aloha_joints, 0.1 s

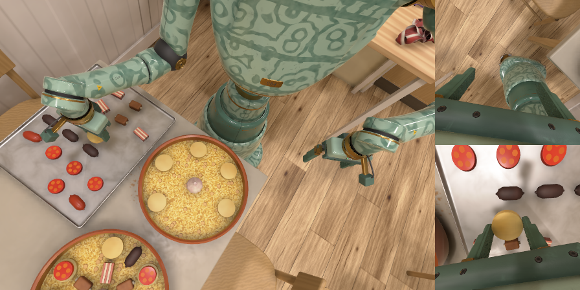R joints 8 4 40 103 126 141 -77, 309 -463 833, 0 0 -100, -30 -95 0, 51. L joints 33 52 -60 128 87 -114 103, 301 217 890, 0 -1 -100, 0 -100 1, 110. Torso joints 401. Base. Camera 554 -181 1518, -36 10 -93, -12 98 15
[0.567, 0.902, -1.039, 2.241, 1.526, -1.993, 1.795, 1.00, 0.148, 0.075, 0.693, 1.804, 2.202, 2.458, -1.341, 0.47, 0.401, 0.000, 0.000, 0.000]

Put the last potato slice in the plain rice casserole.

[0.567, 0.903, -1.038, 2.241, 1.525, -1.991, 1.794, 1.00, 0.195, 0.017, 0.576, 1.818, 2.109, 2.501, -1.273, 0.44, 0.401, 0.000, 0.000, 0.000]
